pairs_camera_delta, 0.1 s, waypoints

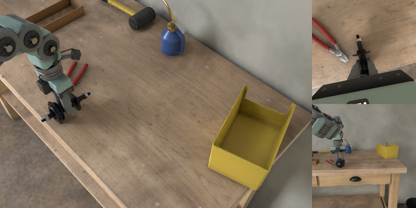R -277 9 1043, 6 65 76, 70 51 -49, 24. Base. Camera 867, 0 -61 -79

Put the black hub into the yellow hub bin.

position x=+0 y=+1 z=+0 rotation rx=-4.7 ry=+3.3 rz=-3.4 grip=-24 | base forward=+0 left=+0 turn_left=+0.0
